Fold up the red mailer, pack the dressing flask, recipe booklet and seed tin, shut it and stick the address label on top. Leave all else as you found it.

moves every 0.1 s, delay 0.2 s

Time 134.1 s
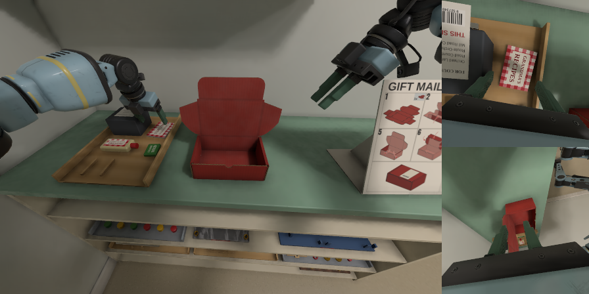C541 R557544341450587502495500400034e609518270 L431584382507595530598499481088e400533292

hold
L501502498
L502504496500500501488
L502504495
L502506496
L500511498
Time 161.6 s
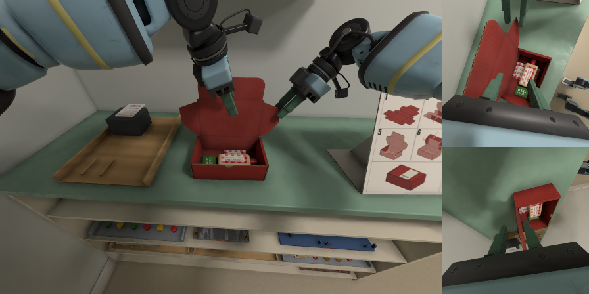C541 R538560356443582502496500400034e594527283 L503542342538586534511533406046e415513291

R502500500500500500494 L502471532
R500499500500500500494 L502484538500500500494
L502496540
R500500500500500500494 L501516527501499500494
L500531509501499500500e490513506
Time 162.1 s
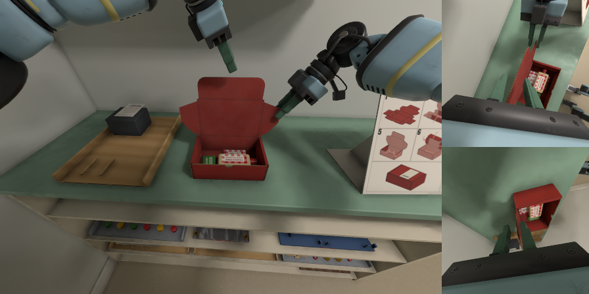C541 R538560356443582502496500400022e594527283 L504526359539585535511533406034e432511292

R500500500500500500494 L498527500501500500494
L499511499
R500500500500500500497 L501502500500500500494
hold
R500500501500500500497 L500500500500500500494
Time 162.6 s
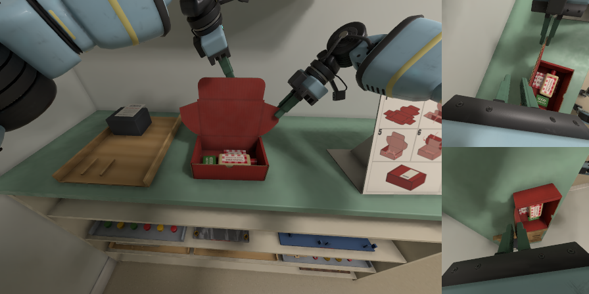C541 R538560356443582502496500400004e595527283 L504536363539585536511534407016e429515294

hold
L500500500500500500497
R500500500500500500504 L500501494
L499501483500500500497
L498503476
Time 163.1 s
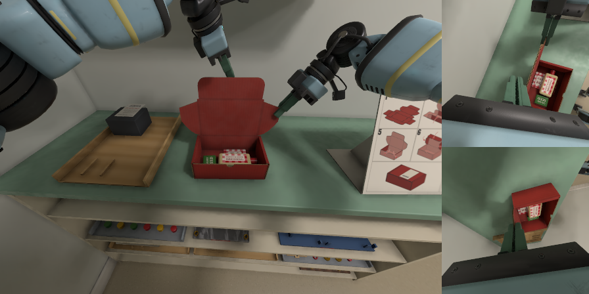C541 R538560356443582501497499400002e594527283 L504536362539585536511534407002e428515294

L499506474
R501500500500501500500 L499512476e481499497
L499519479
L499525484
L499530490
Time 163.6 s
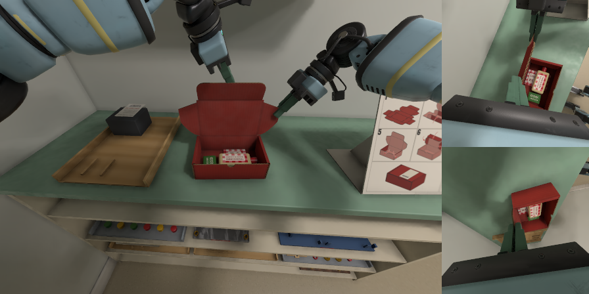C541 R538560356443582503497501400003e595527282 L504539351540584537512535407000e417515292

L499532497
L499532503
L500524505
L500514504
L500498500e503494499
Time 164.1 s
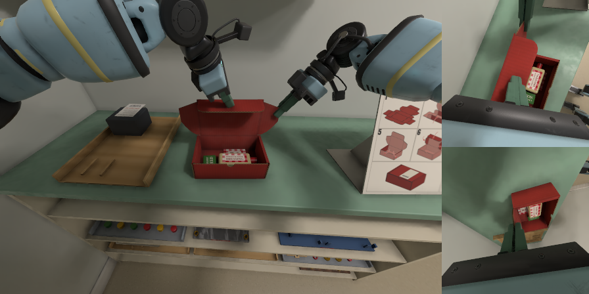C541 R538560356443582502496500400002e595527282 L504553347540584536511535407000e413521294

L500481497
L500468500
L500464507
L490471510498501500500
L471486508494502499500
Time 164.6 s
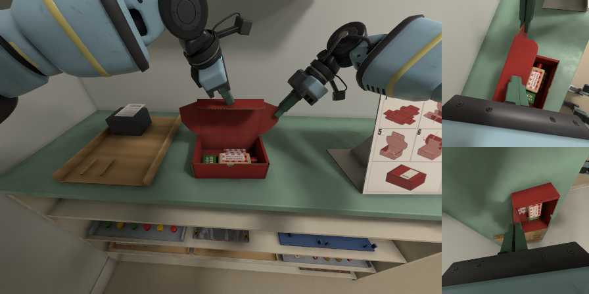C541 R538560356443582502496500400002e595527282 L504542348540585536511534407000e416516292

L457495506492503497534e475506496
L452497505492504497500e473507495
L453498504492505497500e477509497
L454499504491505497500e480510497
L457506506490505496500e484512498
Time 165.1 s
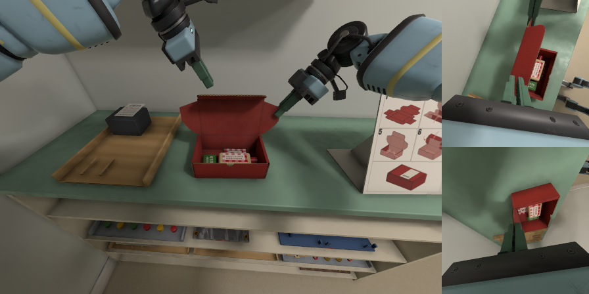C541 R538560356443582502496500400002e595527282 L483537352545587522506521402028e406519290

L462518509490505495500e488515500
L468528512491505493500
L475535513491506492500
L483529510493505494500
L494514504497502497500
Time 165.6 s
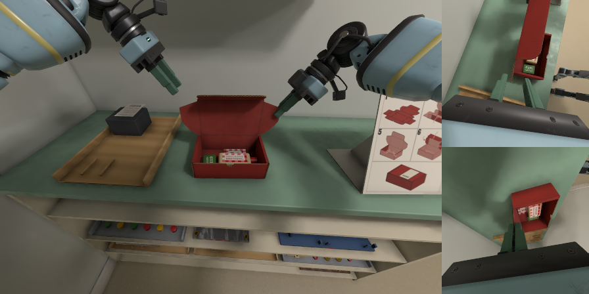C541 R538560356443582502496500400002e595527282 L464545356554584503499505400034e400529291

L499502500
L500500500
hold
L505508501500499500500
L514520501500498500500
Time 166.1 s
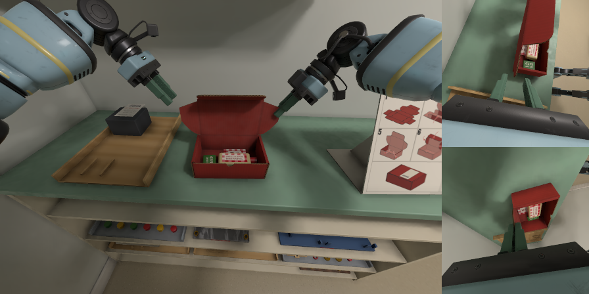C541 R538560356443582502496500400002e595527282 L461551358558582498496500400034e400531292

L518525501
L516521500500499500500
L509513500
hold
L500501500500500500494
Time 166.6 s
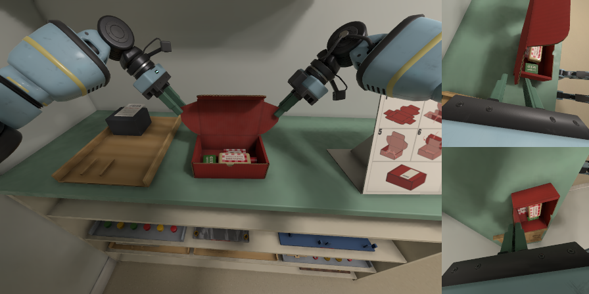C541 R538560356443582502496500400002e595527282 L468561358558582499498500400034e400537293

L500499500
L500499500500500500494
L500500500500500500494
L500500500
L500500500500500500494
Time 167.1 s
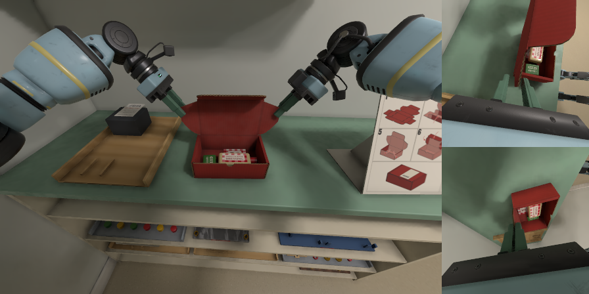C541 R538560356443582502496500400002e595527282 L469561358558582499498500400022e401537293

hold
L500500500500500500494
hold
L500500500500500500497
hold
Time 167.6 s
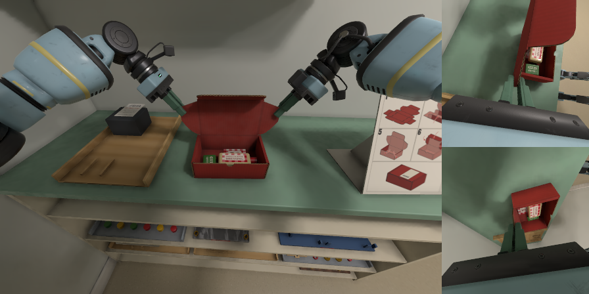C541 R538560356443582502496500400002e595527282 L469561358558582499498500400010e401537293

L500500500500500500497
hold
hold
R499501500500505500500 L500500498500494500500
R499501499500515500500 L500501495500484500500e479497491
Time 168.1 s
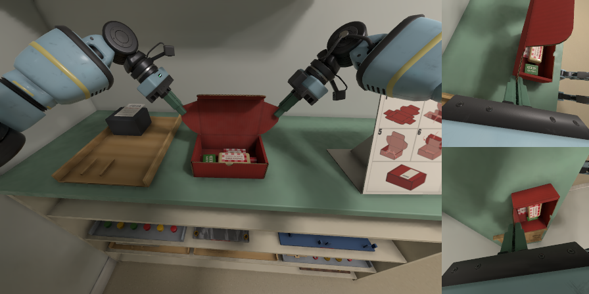C541 R538560356443582502496500400002e595527282 L469561358558582499498500400002e401537293

R498502497500522500500 L501501492500478500504e473495486
R498502494500525500500 L502502491499476500500e476493486
R497502493499525500500e518484482 L504502491499475500500
R496502493499524500500 L504502492499475501500
R495502493499524500500 L505502493499476501500
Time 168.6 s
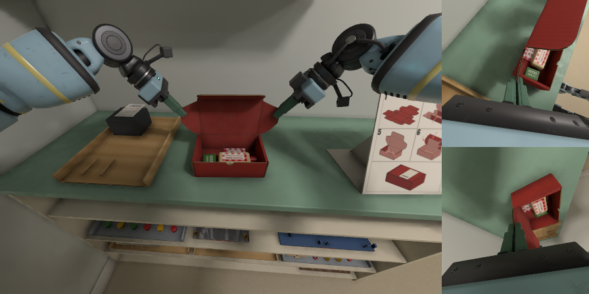C541 R538560354447582524459500409002e605522275 L469562354554581521536500407002e389534287

R494502493499524499500 L505502493499476500500
R494502494499524499500e499484492 L506502494498476500500
R494502495499524499500e497491497 L507502495498475500500
R493502496499524500500e495495501 L507502495499475501500
R493502496499524500500e492497505 L507503496499475501500
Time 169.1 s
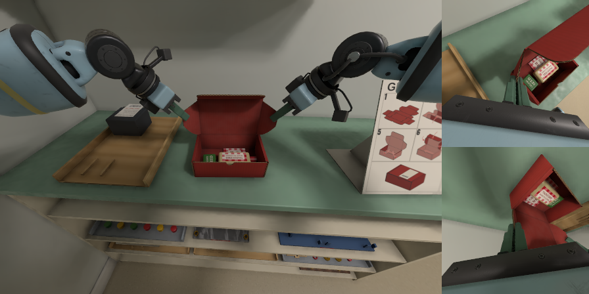C541 R535560350461582543426500433002e607513269 L472561350541581541570500429002e387528284

R492502497499525499500e489499508 L508503497498475500500
R492502498499525499500e486502512 L508503498498476500500
R492502499499524500500e482500513 L508503499498476500500
R492502500499524500500 L508503499498475500500
R492502501499524500500 L508503500498475501500
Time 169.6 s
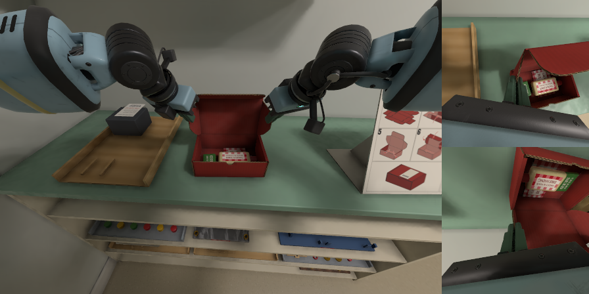C541 R530560348486581556403500477002e601512273 L476561348516581556596500472002e396520287

R492502502499525499500 L508503501498475500500
R494505498503520500500 L506506497503480499500
R498510491511510500500e501506503 L502511491511490499500
R501514486516503500500 L499515486516497500500
R501516485517501501500 L498518486516499499500
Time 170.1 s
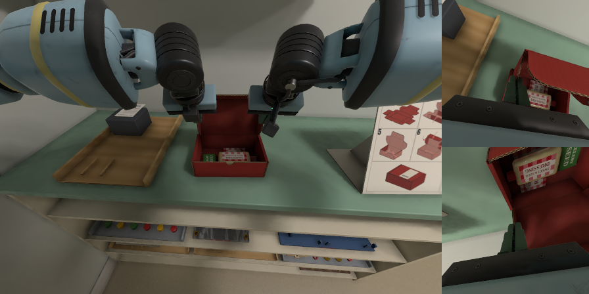C541 R527560346506578562401499511003e592509276 L480562346496578563600499507002e408516290

R501519486516501500500 L497520488516499499500e499506502
R501521487516500500500 L497523489517499499500
R501523489517500501500 L497525491517499499500
R501525491517501502500 L498527492517499499500
R501520494513501502500e494518511 L498522495513499499500
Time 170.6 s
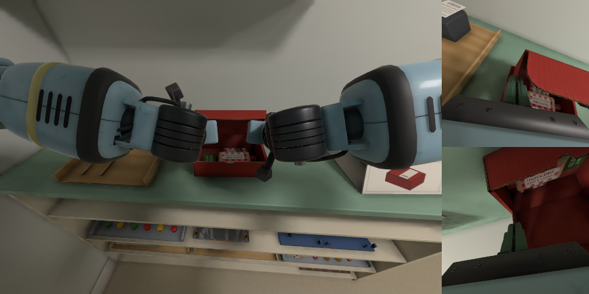C541 R526570338505549587401495509003e594515278 L480571337498548588600494505003e407520292

R501511498506500501500 L498513499
hold
hold
R501501501499501501511
hold
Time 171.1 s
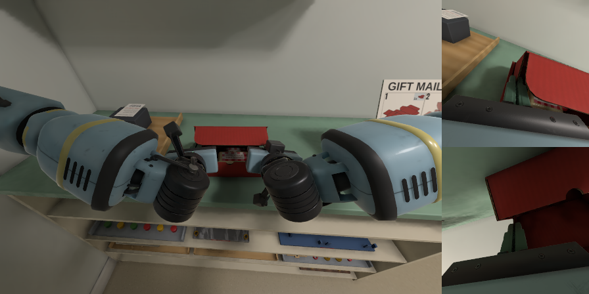C541 R526575336505537593401493508003e592519281 L480576335499537593600492504002e410524294

R500501501
L498503502499499500500
R500499500
R500495494
R499491487
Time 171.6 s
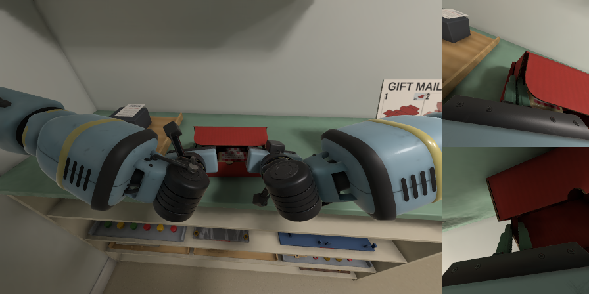C541 R526575336505538592401492509014e593520281 L480576335499537593600492504002e410524294

R498490481
R501490480499499498500e503488494
R515492484493494491500e522483481
R529494490485488485500e545494468
R528490495481485483500e548505467
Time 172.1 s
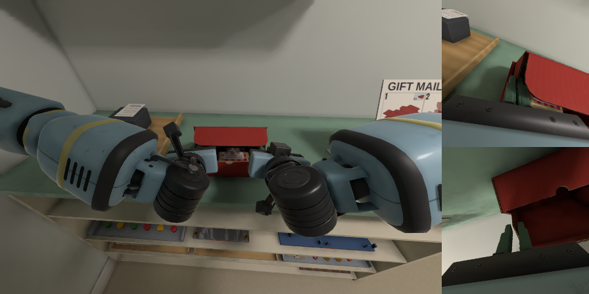C541 R529570327504542591400498505014e597514276 L480576335499536593600492504002e411525294

R518483497480484483500e536507474
R507477499480484483500e518504486
R501475500480484484500e505503497
R497476501480483485500e495496503
R494478502479481486500
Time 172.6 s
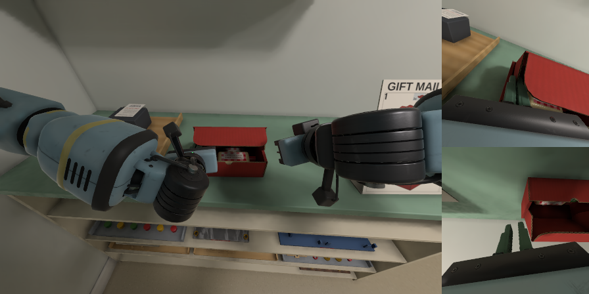C541 R537560325499572570407525473014e612517266 L480576335499537593600492504002e410525294

R488485505479480489500
R483491509480479492540
R479497512481477495540
R476500513481476497540
R475501514481476497540
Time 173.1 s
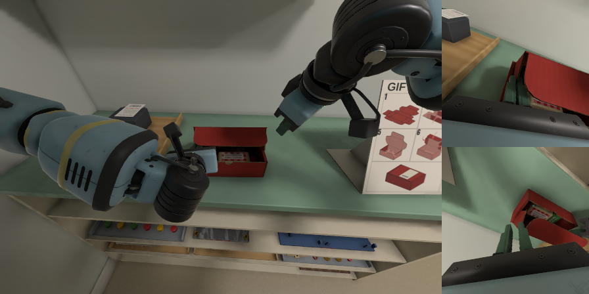C541 R531553327494592540427524435022e602513273 L480576335499537593600492504002e410525294

R476501514482477497533
R477501514482477498500
R479501514482478498500
R482500512485481498500
R485500510488484498500
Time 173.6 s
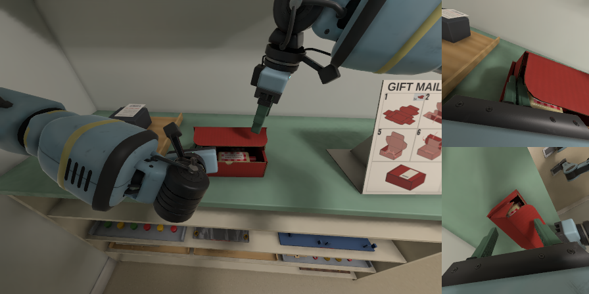C541 R517553335490599496468493406077e577518286 L480576335499537593600492504002e410525294

R487500509489485498500
R487509506489486498500
R487521502489487498500
R491524499492490499500
R496517498 L499502502498499500512
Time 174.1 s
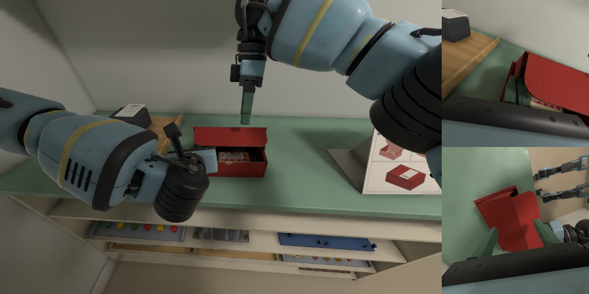C541 R510555338497597474492474404077e550523290 L480576335499537593600492504002e410525294

R500510498
R501508497
R500507498 L500497496
R500504500500500500500 L500492489
L501490483e503491498
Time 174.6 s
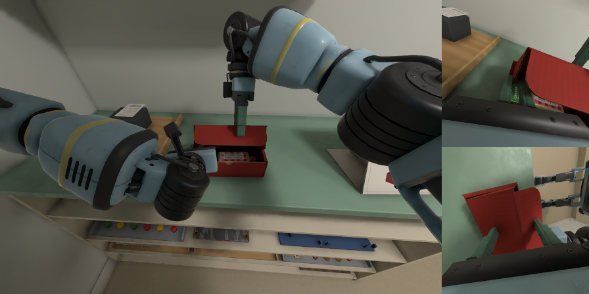C541 R508563336499595469498469405077e552526291 L480577335498538592600492505014e410525294

L501490479e505490498
L491489483495501500500e486489492
L475487492486503500516e456489480
R500500500 L463485497480504499500e439488468
Re501496499 L461484498478505498500e438491462
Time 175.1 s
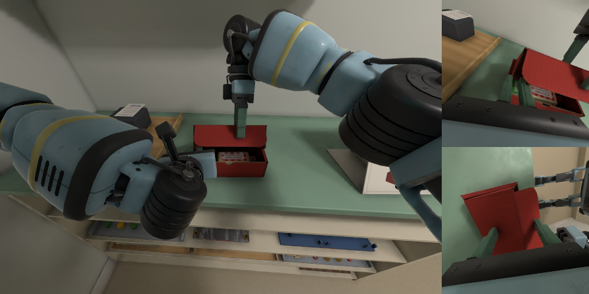C541 R508563336499595469499469405077e551527291 L475570327500547588600493504024e402519289

L463483497478505498500e445500463
L463483497479505499500e455510468
L473488498484504499500e471511479
L488495499
hold
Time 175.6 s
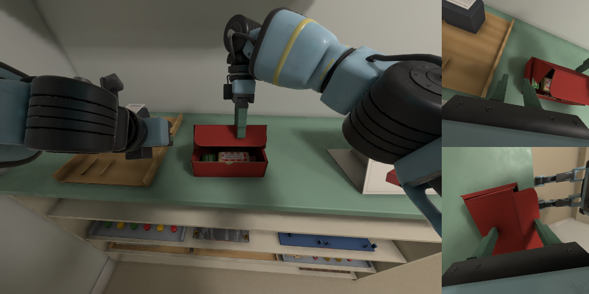C541 R509563336499595469498469405077e552525291 L457562326507574567600491499030e376520272

hold
R499501500502500500500
R497502500505499500494
R498506500511500500500
R499509500517500500494
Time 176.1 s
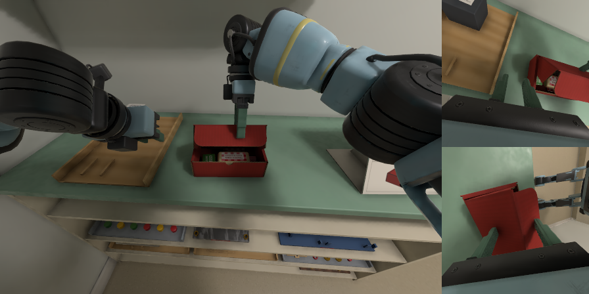C541 R508563336500596472499472404072e553525290 L455562325508576564600491499030e376520272

R501509501518500500500
R500507502516500500494
R500506503515500500500
R500506504515500500494
R501506505516500500500
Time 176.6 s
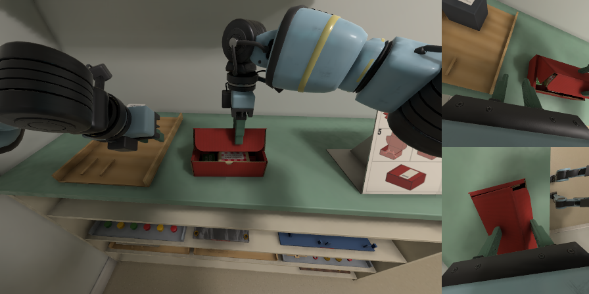C541 R508567337500600499499499400060e569521289 L455561325508576564600491498030e376520272

R501507504515500500494
R500508500513500500500
R500510497512500500495
R500510497512500500500
R500511496512500500500
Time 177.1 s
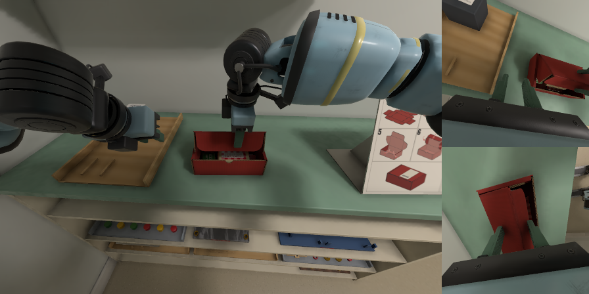C541 R508570338500596529499529404046e577519286 L455562325508576564600491499030e376520272

R500512496512500500500
R500511497511500500500
R500507498506500500500
hold
hold
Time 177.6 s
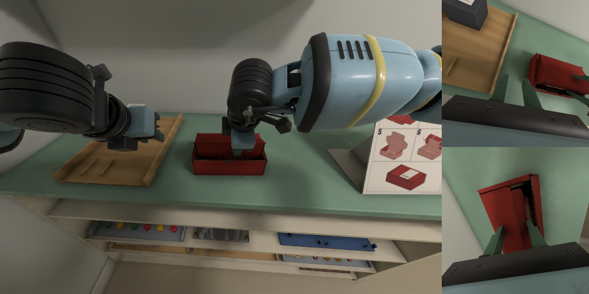C541 R508575336500588548499548412046e581519285 L455562325508576564600491499030e376520272

R500500500500500500500
hold
hold
hold
hold
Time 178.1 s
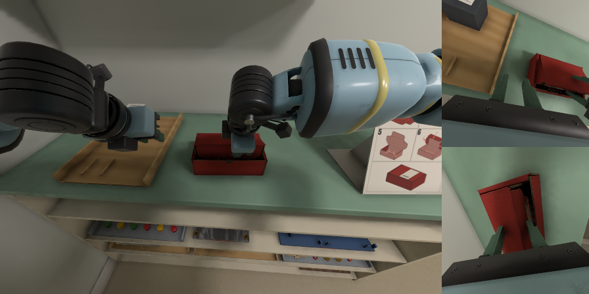C541 R508575336500587548499548413046e581519285 L455562325508576564600491499030e376520272

R500501497492500500532
R500502493485500500500
R500503490482500500500
R500503492484500499500
R500505494490500500500
R500511495496500500500
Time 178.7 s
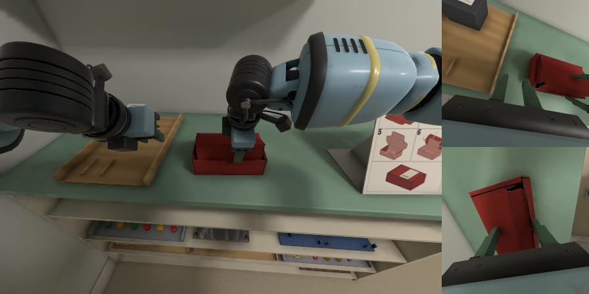C541 R508576333500596529499529404078e579521287 L455562325508576564600491499030e376520272

R500514497
R500514498
R500514500
R500513500
R500509500
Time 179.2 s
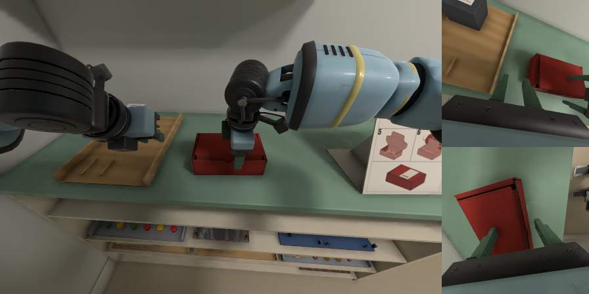C541 R508580331500597524499524403078e579524288 L455562325508576564600491499030e376520272

hold
hold
R500481501
R500461501
R500457501e497478493
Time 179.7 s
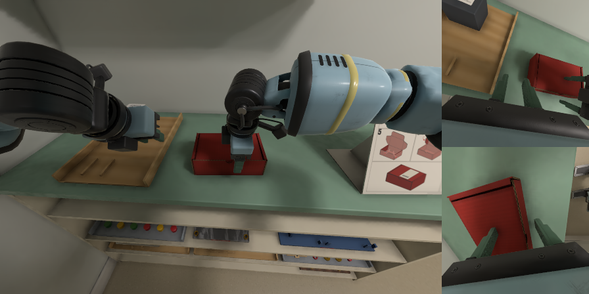C541 R508580331500597524499524403078e579523287 L455562325508576564600491499030e376520272

R500469500
R500483500
R500495500
hold
hold
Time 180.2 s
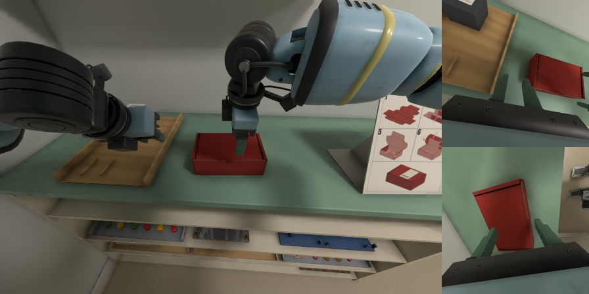C541 R508566331500597524499524403078e578516285 L455561325508576564600491499030e376520272

B500500499
B504501490
B510501473
B515502455
B519502443
B521502440
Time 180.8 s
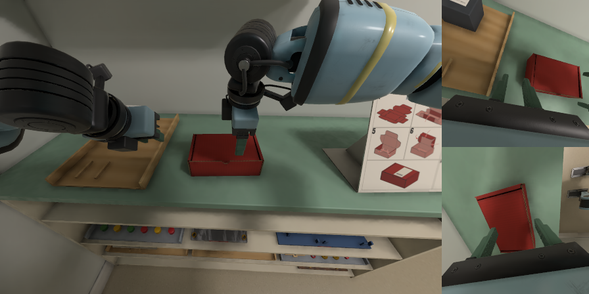C541 R508566331500597524499524403078e578516285 L455561325508576564600491498030e376520272

B520502443
B516502455
B510502471
hold
hold
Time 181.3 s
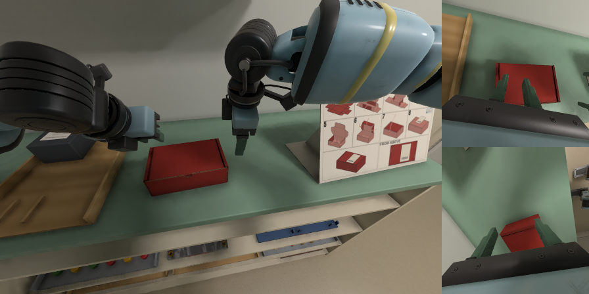C541 R508566331500597524499524403078e578516284 L455562325507577564600491499030e376520272

hold
hold
hold
hold
hold
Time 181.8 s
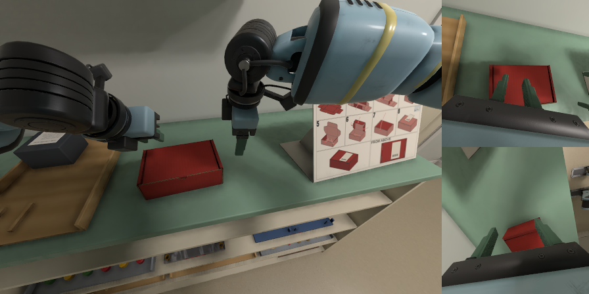C541 R508566331500597524499524403078e578516285 L455561325508576564600491499030e376520272

R497499501501511505500 L479501511495497508500
R493498502501523509494 L458502522491495517500
R492498503501527511500 L450501526489494520500e505493501
R492498503502527512494 L450501525489493521500e508492504
R493497503502527511500 L451500524489493521500e510494507
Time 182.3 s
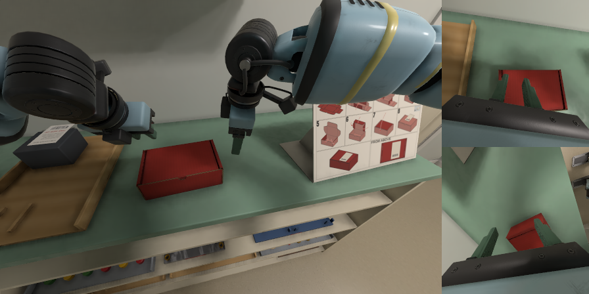C541 R506566332497597525476524406072e578516285 L444562331492581557600507503030e376519272

R493497503502527511494 L451500525489494521500e512495509
R492498503502527511500 L450499526489494521500e514495510
R493498503502527511494 L450499525489493521500e516497512
R493498503502527511500 L451498525490493521500e518497513
R493498503502527512494 L452498525490494521500
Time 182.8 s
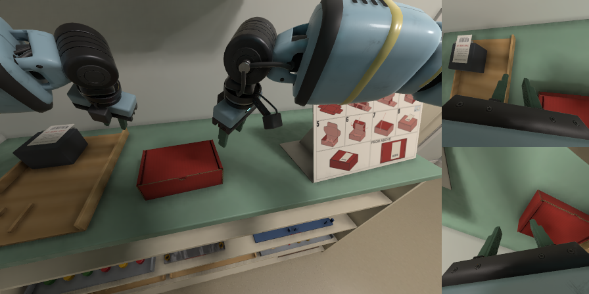C541 R501564334491594533425515436054e578515284 L414562347451580535586549510030e383517277

R493498503502527512500 L452500525489494521500
R494497503502525511494 L452504525489493521500
R496498502501515506500 L453510524490494520500
R499500501500505502494 L456515523491494520500e527518521
R500500500 L458521523491495519500
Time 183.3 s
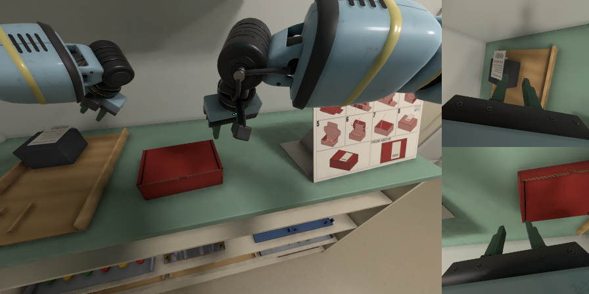C541 R498563335489591541404501473042e576513284 L391562359423562515564577506030e394520286

L464523521492496517500
L478516512495497511500
hold
L499500501
L500500500
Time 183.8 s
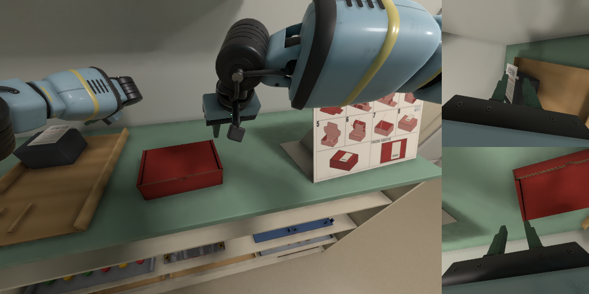C541 R498563335490591541403500475036e576513284 L374572368409541500541591499030e406532294

hold
hold
L490511502
Re499500500 L478521503e492519500
L469520503e489521499
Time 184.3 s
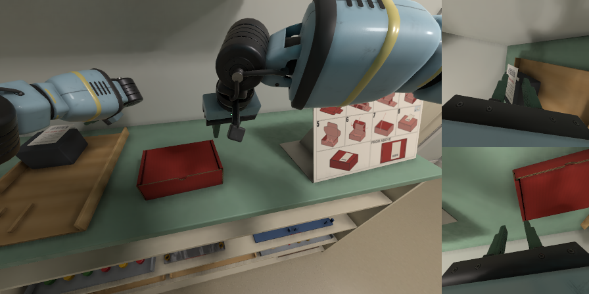C541 R498563335489591541403500475036e576514284 L372573369409541501541591499030e405534295

L468512502e488516497
L476504501
L486502500
hold
L499500500500501500497
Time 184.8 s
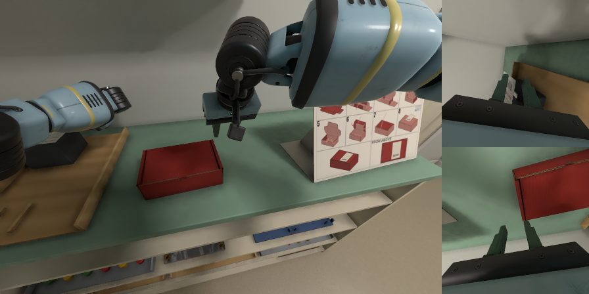C541 R498563335489591541403500475036e576513284 L359579370409541501541591499030e401541294

hold
hold
hold
L500500500500500500497
hold
